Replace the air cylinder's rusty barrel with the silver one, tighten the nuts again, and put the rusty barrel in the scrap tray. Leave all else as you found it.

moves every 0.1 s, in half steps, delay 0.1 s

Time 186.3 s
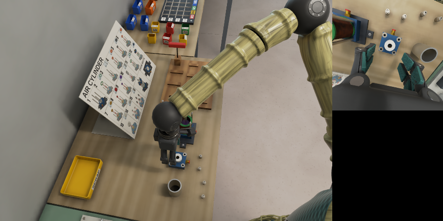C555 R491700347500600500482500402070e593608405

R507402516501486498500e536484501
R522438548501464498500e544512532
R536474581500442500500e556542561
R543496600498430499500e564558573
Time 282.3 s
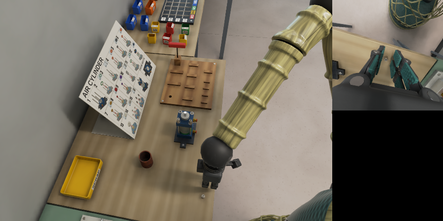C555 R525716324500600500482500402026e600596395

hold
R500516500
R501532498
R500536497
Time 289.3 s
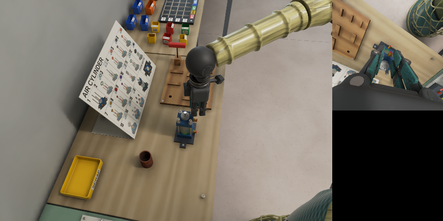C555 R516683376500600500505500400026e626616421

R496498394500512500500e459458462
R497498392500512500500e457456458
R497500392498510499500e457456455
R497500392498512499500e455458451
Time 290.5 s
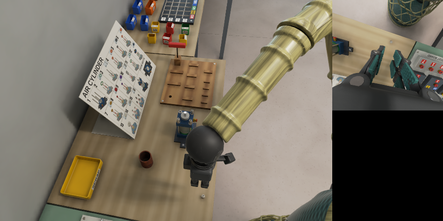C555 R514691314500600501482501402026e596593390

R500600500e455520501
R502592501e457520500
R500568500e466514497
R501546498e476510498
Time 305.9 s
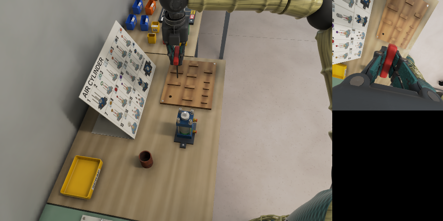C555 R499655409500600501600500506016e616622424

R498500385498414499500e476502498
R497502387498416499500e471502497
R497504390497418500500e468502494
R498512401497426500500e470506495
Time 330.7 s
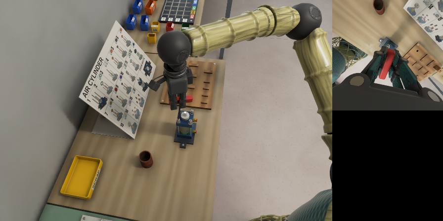C555 R498666373500600500481500598016e602635428

R498500499500500500510
R498500499500500500505
hold
R501498498
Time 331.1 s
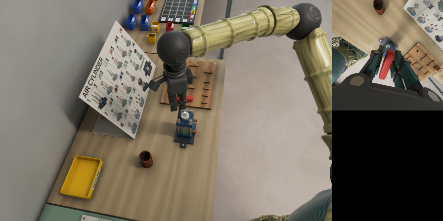C555 R498666373500600500481500598021e602635428

hold
hold
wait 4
R503500500499500504500
R506500500499500507500
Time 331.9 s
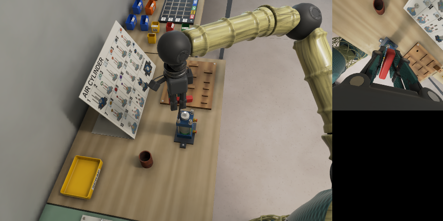C555 R498666373500600500481500598022e603635428

R510500501499500510500
R510500501499500510500
R509500502498500509500
R507500501498500506500
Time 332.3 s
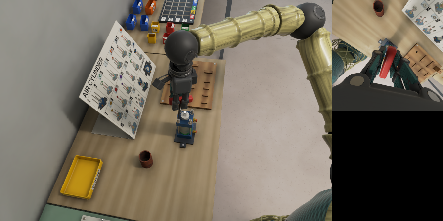C555 R500666374493600499481500598022e608636430

hold
hold
hold
R500498500500500500478
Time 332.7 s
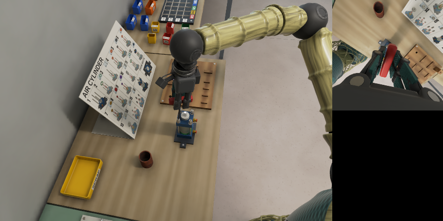C555 R501666374491600498481500598022e609637431

hold
hold
hold
hold
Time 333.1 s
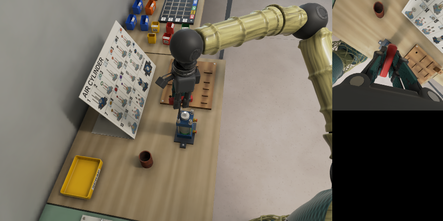C555 R501666374491600498481500598016e609637431

hold
R497500497501500498500e490504499
R493500496502500494500
R490498497502500491500
R490498497501500490500
R491500498501500493500
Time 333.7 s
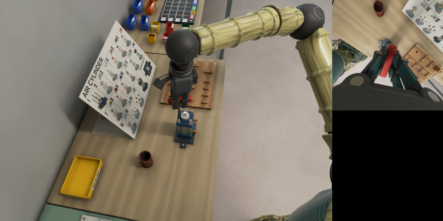C555 R499666374496600499481500598016e604636429

R493502496501500493500
hold
hold
hold
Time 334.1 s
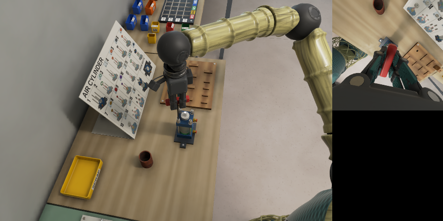C555 R498666373501600500482500598016e602635428

hold
R500502500500532500500
R501502498500566500500e511482493
R501502498500588500500
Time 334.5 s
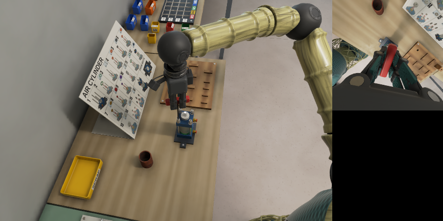C555 R498666373500600500498500600016e603633427

R501502498500600500500e513472488
R501502498498608499500
R501502498500608497500e511468483
R501502498500608497500
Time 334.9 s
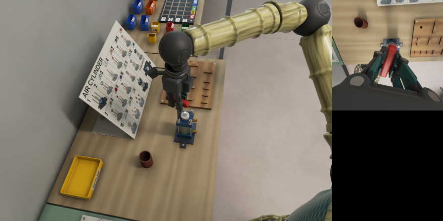C555 R498666374499600500566501575016e607626424

R501502498500608497500e511464481
R501502498500608497500
R501502498498608499500e511464478
R500502497500608497500
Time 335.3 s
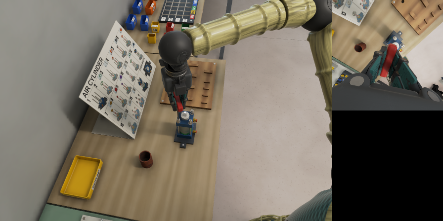C555 R498666374499600500600501504016e610618420

R500502497500610497500e511460472
R500502497500612497500
R501502498500614500500e513458466
R501502498500614500500
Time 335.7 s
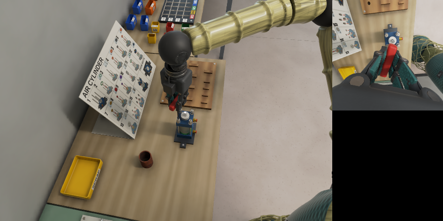C555 R498666374499600500571500429016e613609413

R500502497500612497500e508454460
R500502497500612497500
R500502497500614497500e506450450
R501502498500618497500
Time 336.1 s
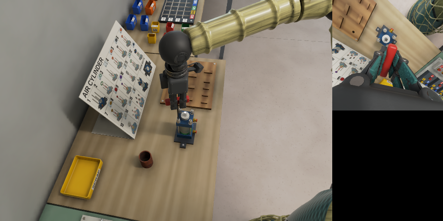C555 R498666374499600500495500400016e615599404

R501502498500620497500e504448440
R501502498500618497500
R501502498500618497500e498446425
R500502497500618497500
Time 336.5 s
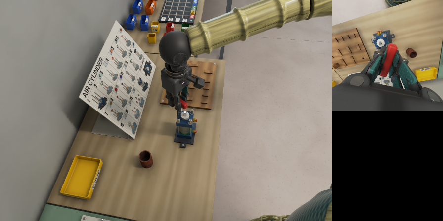C555 R498666374499600500419499441016e616587390

R500502497500618497500e492448414
R500502497500620497500
R501502498500618497500e484454402
R501502498501618496500e481458397
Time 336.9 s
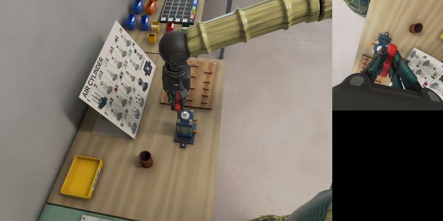C555 R498666374499600499403499526016e615577370

R500502497503618497500e474462391
R500502497503618497500
R501502498501606496500e466474392
R501500498501588496500
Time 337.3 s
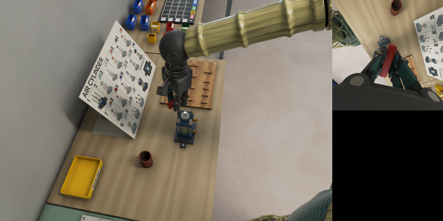C555 R498666374499600499457500590016e610570348

R501500498501552496500
R503500497503518497500
Re496500499
hold
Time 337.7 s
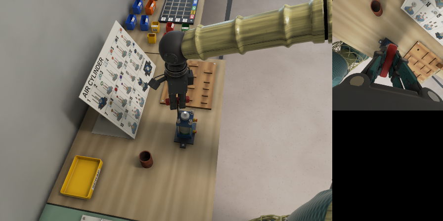C555 R498666374499600500489500599016e608568341

hold
R501490498500494497500
R501482498500486497500
R501482498500462497500
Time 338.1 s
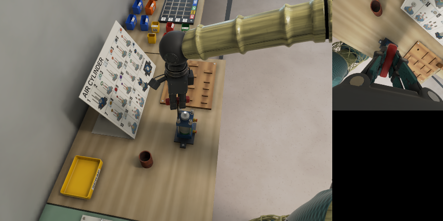C555 R498665374499600500486500599016e608568342

R500490500500434500500e520512562
R500496500500408500500e527520592
R500498500500390500500
R500498500500384500500e523534609
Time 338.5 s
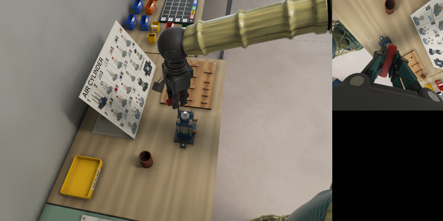C555 R499663374500600500437500578016e613572358

R498500499500382500500
R500500500499382502500e514546604
R500500500497382500500e509552600
R500500500498382499500e504554593
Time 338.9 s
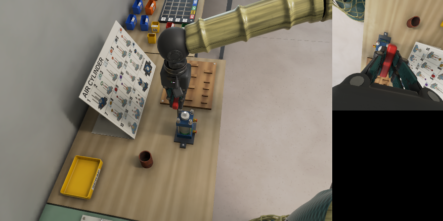C555 R498663374500600500400500500016e616582381

R498500499500384500500
R498500499500382500500e496554578
R500500497500382500500
R500502500499382502500e493556567
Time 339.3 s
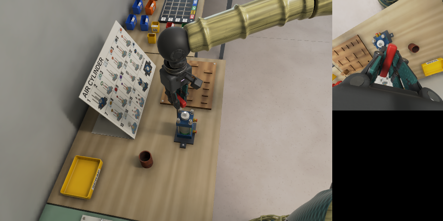C555 R498663374500600501436500423016e616593397

R498500499498382499500
R498500499500384500500e487554555
R498500499500388500500
R500500500500388500500e488550545
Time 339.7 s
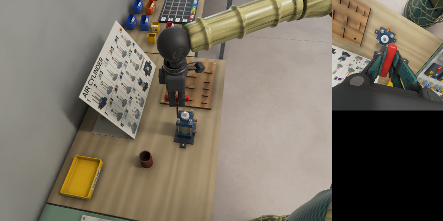C555 R498663374500600500517500402016e613604409

R501500498498388499500
R500502497498388499500
R498500499500388500500e486544532
R498500499499386502500
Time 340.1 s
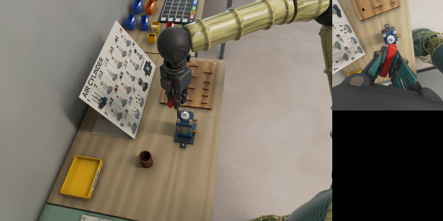C555 R498663374500600500585500447016e610614417

R500500500500388500500e485544530
R498500499500390500500
R500500497500390500500e483538523
R500500497500392500500
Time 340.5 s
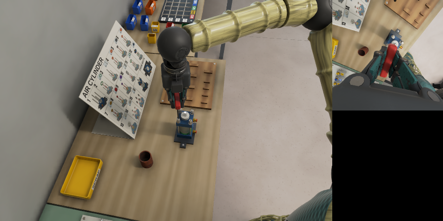C555 R498663374500600500596500527016e607622422

R500500500500394500500e483538520
R500500500498392499500
R498500499498392499500
R498500499500396500500e485532514
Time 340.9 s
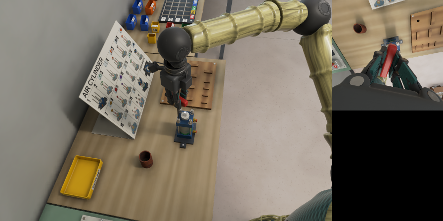C555 R498663374500600500547500588016e604630426

R498500499500410500500
R500502500500428500500
R500502497500454500500
R500504497500476500500e495514506
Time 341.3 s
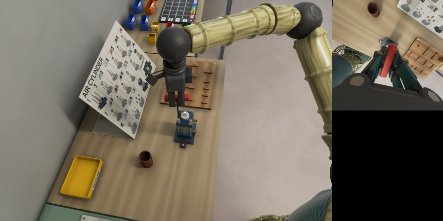C555 R498663374500600500488500599016e602634428

R498506499500490500500
R500510500
R501508498
R501506498
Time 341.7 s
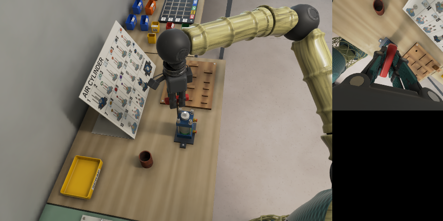C555 R498665374500600500481500598016e601636428

R500508500
R500508500
R500504500
hold
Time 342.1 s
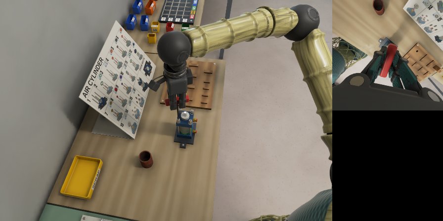C555 R498666373500600500481500598016e602636429

hold
R501500498500530500500
R501500498500562500500e510484495
R503500500500586500500
R503500500500598497500e513472488
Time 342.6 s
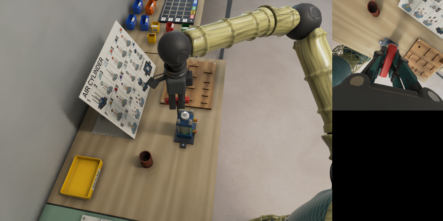C555 R498666374499600500512500599016e604633428

R501500498500604497500
R501500498500606497500e511468483
R501500498500608497500
R501500498500610497500e513464482
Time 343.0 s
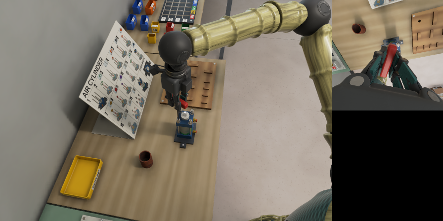C555 R498666374499600500578501562016e607626424

R503500497500610497500
R503500497500610497500e513464479
R503500497498612499500
R501500498498612499500e514462475
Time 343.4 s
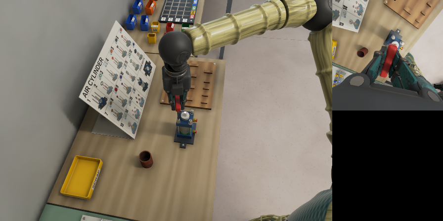C555 R498666374499600500599501485016e610618420

R501500496500610497500
R501500496500610497500e509458468
R501500496501612498500
R500500497498612499500e510456464
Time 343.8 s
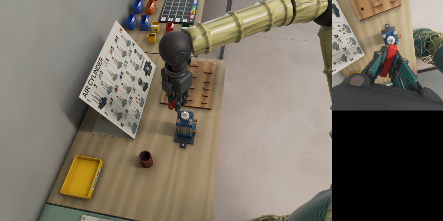C555 R499666374499600500556501417016e613608413

R500500497498612499500
R500500497500610497500e508454457
R500500497501610498500
R500500497501612498500e506450447
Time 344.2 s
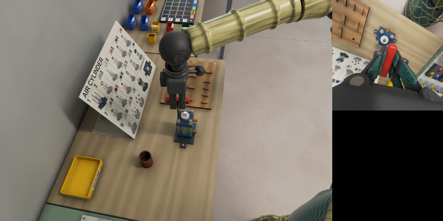C555 R499666374499600500476500403016e615598403

R500500497501612498500
R498500499500610497500e502450436
R500500500500610497500
R501500498500610497500e497450426
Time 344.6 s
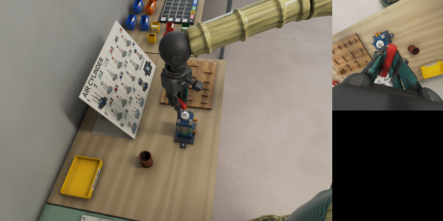C555 R498666374499600500412499452016e616588390

R500500497501612498500e495452422
R500500497501610498500
R500500497501600498500e488458419
R500500497503584497500
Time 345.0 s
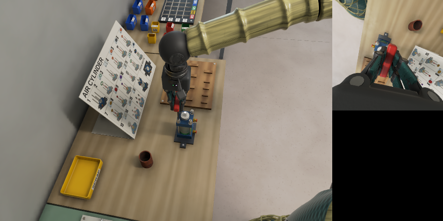C555 R498666374499600499405499531016e615578373

R500500500500554497500
hold
hold
R501500498501500498500
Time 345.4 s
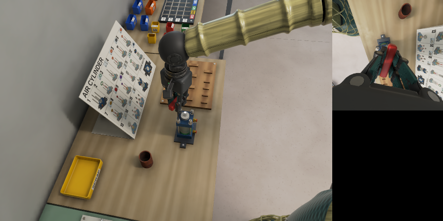C555 R498666374499600499420500560016e614575367

hold
R501492498501496498500
R501482498500490497500
R503476500500470497500e508512528
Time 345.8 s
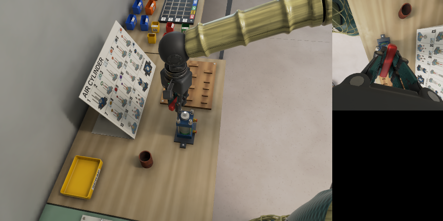C555 R498666374500600500419500558016e614575367

R500480500500444500500e512522550
R499484502499418502500e512532569
R499484502499398502500e511540580
R502482501500390500500e508546583
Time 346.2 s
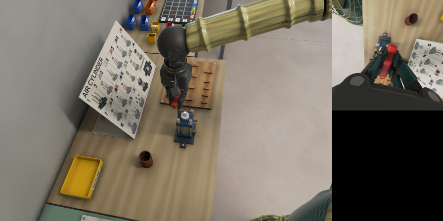C555 R498661374500600500401500514016e617581380

R506484502500388500500e506548579
R510490506500388500500e509552576
R515496510500390500500e510554574
R520500514498388499500e513556571
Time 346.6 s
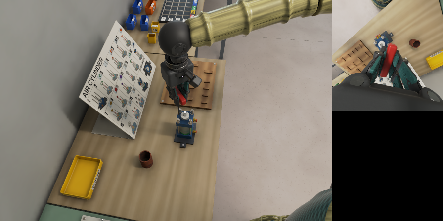C555 R500658375500600501423500436016e619592397

R523500517498388499500e515556568
R524500518500388500500e516556564
R527500518500388500500e516556558
R525500516500388500500e514554554
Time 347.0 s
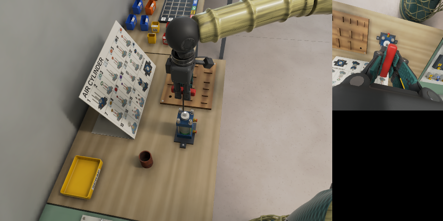C555 R505658378500600500496500400016e622604411

R523500517498388499500e511552549
R520502514498388499500e506550542
R517502511500388500500e503548537
R510502506500388500500e497546534
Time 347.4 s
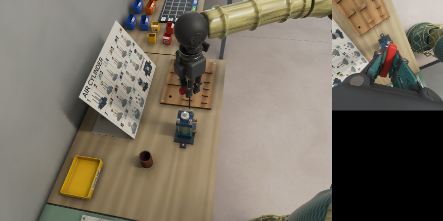C555 R510659382500600500571500430016e624615420

R504504501500388500500e491542529
R500508500500390500500
R500506500500392500500e486536522
R501504498500392500500
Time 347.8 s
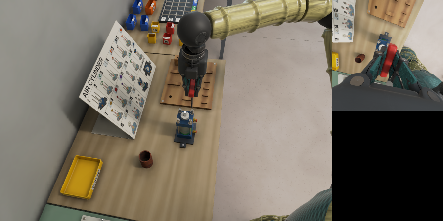C555 R511660383500600500600500505016e622624426

R500506500500394500500e486536520
R498508499498406499500
R498508499498422499500
R500506497500446500500
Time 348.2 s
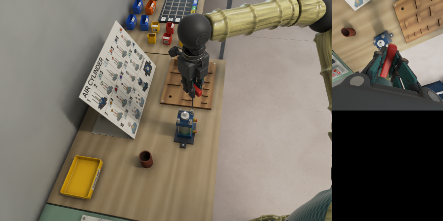C555 R511661383500600500571500571016e619630429

R501510498500470500500
R501510498500486500500
R498510499
R498508499
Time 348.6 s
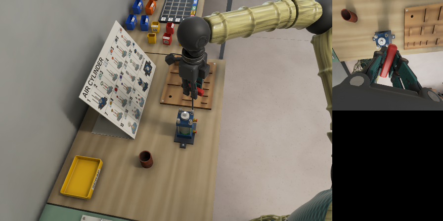C555 R511663383500600500554500584016e619632430

R501508498
R501508498e500510506
R500506500
R500508500500500500500
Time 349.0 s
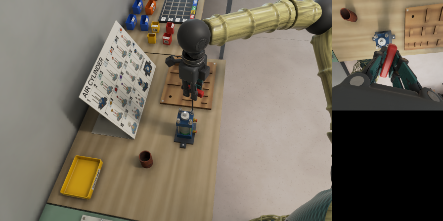C555 R511664383500600500555500584016e619633431

hold
hold
hold
R497502500
